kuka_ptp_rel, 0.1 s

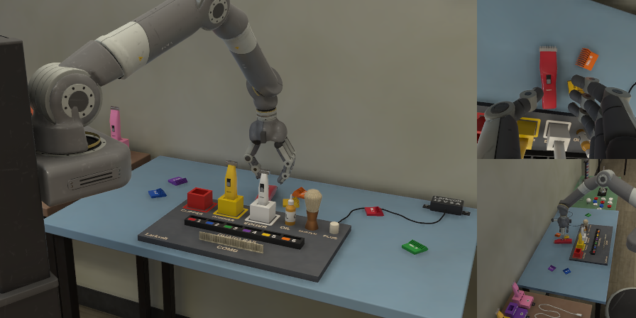R joints 1 60 17 77 -37 47 69, 735 108 93, 11 -1 -99, 55 -83 7, 50, tips 0 -37 176, 30 36 178, 0 35 178, -30 36 178. Torso joints 867. Base. Camera -418 -1117 732, 60 72 -33, 77 -64 0

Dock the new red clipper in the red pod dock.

PTP_REL {A1 -1.30, A2 2.75, A3 -0.45, A4 -4.73, A5 -0.40, A6 5.22, A7 -3.58}
SET_torso({t1 1.2})
